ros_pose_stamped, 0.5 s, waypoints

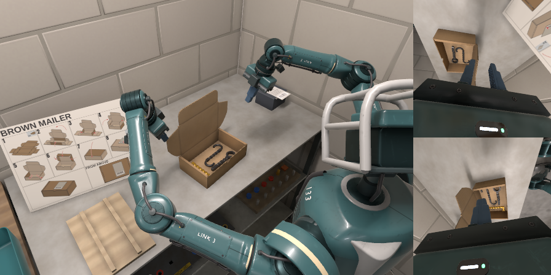R 532 -179 243, 23 19 -95, -97 -4 -24, 0. L 603 182 221, 18 -40 -90, 98 10 15, 32. Base. Camera -18 516 825, 56 -49 -67, -66 -75 0
right_pose: {position: {x: 0.5322, y: -0.1785, z: 0.2427}, orientation: {x: -0.720, y: 0.678, z: -0.020, w: 0.149}}
right_gripper: {position: 0.0000}
left_pose: {position: {x: 0.6027, y: 0.1816, z: 0.2211}, orientation: {x: 0.666, y: 0.712, z: -0.086, w: 0.206}}
left_gripper: {position: 0.0319}
base: {forward: 0.0000, left: 0.0000, turn_left: 0.000}

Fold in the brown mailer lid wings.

right_pose: {position: {x: 0.5322, y: -0.1785, z: 0.2426}, orientation: {x: -0.720, y: 0.678, z: -0.020, w: 0.149}}
right_gripper: {position: 0.0003}
left_pose: {position: {x: 0.5982, y: 0.1621, z: 0.1820}, orientation: {x: 0.663, y: 0.731, z: -0.075, w: 0.146}}
base: {forward: 0.0000, left: -0.0002, turn_left: 0.000}
